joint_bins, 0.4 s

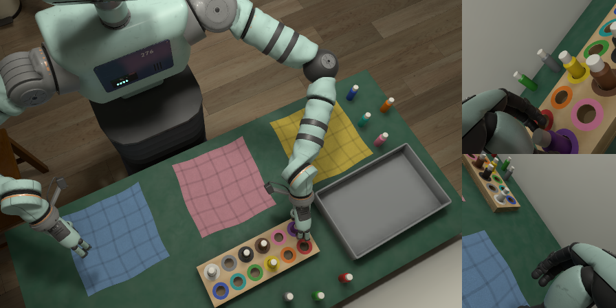R joints 5 71 1 136 81 -85 56, 386 -306 172, 0 0 -100, 97 26 0, 36, tips 13 15 104, 18 64 105, 3 64 105. L joints 59 56 -64 90 62 -58 64, 590 226 72, 2 0 -100, -99 17 -2, 35, tips 12 -16 104, 18 -63 105, 3 -64 105. Torso joints 256. Base. Camera 682 -45 1152, -32 17 -93, 45 89 1

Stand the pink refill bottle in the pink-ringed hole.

128 128 128 128 128 128 128 116 128 128 128 128 128 128 128 128 128 138 148 135 148 152 109 133 113 128 128 128 128 128 128 128 128 128 128 128 128 128
